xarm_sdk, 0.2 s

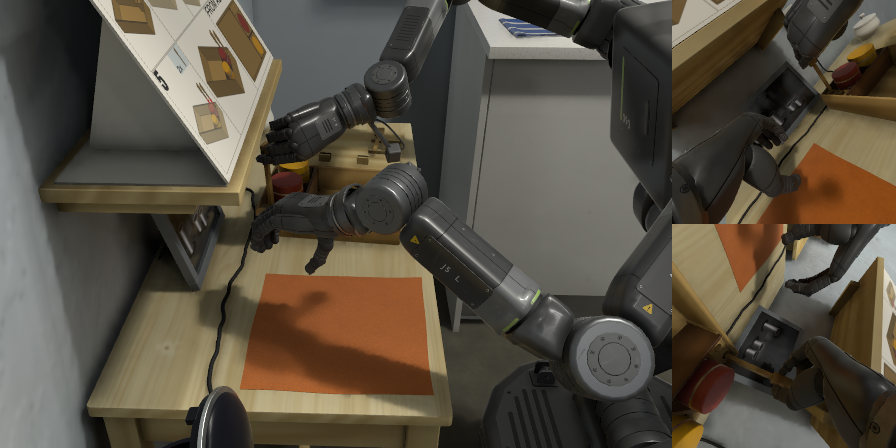R 692 -7 151, 84 -33 -42, 35 94 -3, 7, tips 16 31 125, 16 61 126, 6 45 63, -10 43 56, -22 41 51. L 637 186 88, 30 -17 -94, -81 47 -34, 55, tips 15 -12 124, 21 -82 125, 4 -82 125, -12 -83 122, -27 -85 109. Base. Camera 542 985 641, 3 -85 -53, -100 -4 0
right.set_servo_cartesian([692.1, -7.4, 151.1, -175.7, 64.9, 163.4])
right.set_gripper_position(64)
right.move_thumb(16.4, 31.1, 124.6)
right.move_index(15.8, 61.3, 126.0)
right.move_middle(6.5, 45.4, 62.5)
right.move_ring(-10.0, 42.8, 56.0)
right.move_little(-21.8, 41.4, 51.1)
left.set_servo_cartesian([637.0, 185.9, 88.4, -160.0, 0.0, -119.9])
left.set_gripper_position(489)
left.move_thumb(15.2, -11.6, 124.2)
left.move_index(21.0, -82.0, 125.3)
left.move_middle(4.2, -81.6, 125.1)
left.move_ring(-12.4, -82.5, 121.6)
left.move_little(-27.4, -84.6, 109.2)
base.move(0.0, 0.0, 0.0)

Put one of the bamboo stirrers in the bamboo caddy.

right.set_servo_cartesian([694.0, -6.5, 151.9, -175.3, 63.8, 168.1])
right.set_gripper_position(0)
right.move_thumb(17.5, 40.9, 121.8)
right.move_index(17.2, 51.2, 123.0)
right.move_middle(6.4, 45.5, 62.5)
right.move_ring(-10.1, 43.1, 55.9)
right.move_little(-21.0, 40.6, 51.5)
left.set_servo_cartesian([636.8, 186.0, 88.7, -159.9, 0.0, -119.9])
left.move_thumb(14.8, -11.6, 124.4)
left.move_index(20.9, -82.7, 125.1)
left.move_middle(4.1, -81.6, 125.2)
left.move_ring(-12.4, -82.1, 121.6)
